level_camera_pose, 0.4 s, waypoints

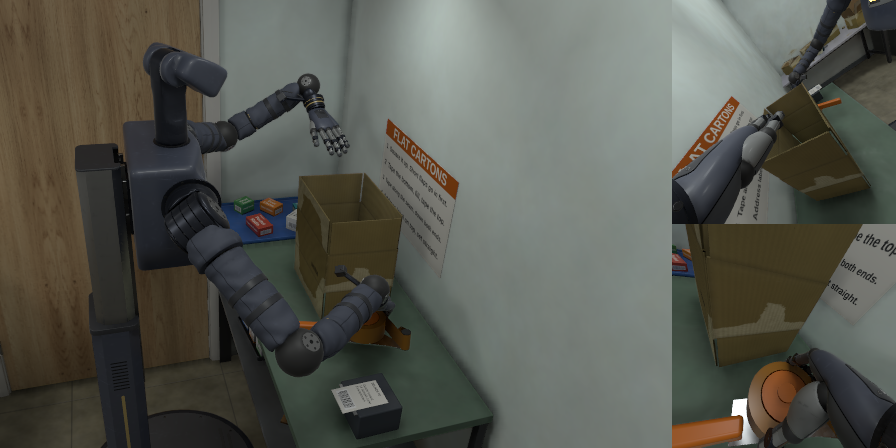R 158 1051 1328, -22 97 14, 52 0 85, 96, tips 15 -14 122, 21 107 124, 3 104 125, -13 100 122, -28 96 106. L 15 783 1782, 10 98 -19, -45 21 87, 29, tips 55 -104 74, 27 -143 97, 5 -153 103, -17 -145 97, -39 -121 88. Base. Camera 1153, 4 50 87, 100 -8 0
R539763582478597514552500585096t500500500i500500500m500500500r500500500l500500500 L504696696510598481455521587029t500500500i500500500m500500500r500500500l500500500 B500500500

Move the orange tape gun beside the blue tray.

R539762573478597514552500585090t497523503i497477505m501482500r502493501l500501500 L503696696509598481455521587030t501500500l499498497 B500500541
